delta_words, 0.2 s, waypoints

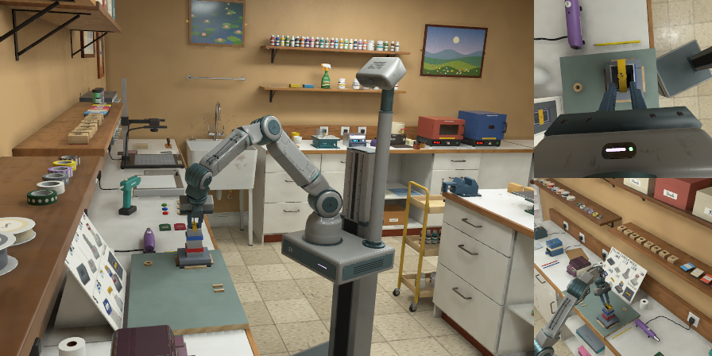R -231 569 1658, -12 88 46, 97 1 24, 24. Camera 737, 1 23 97, 100 -4 0

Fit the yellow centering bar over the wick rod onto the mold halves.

R right 1 up 7 near 3 tipaway 0
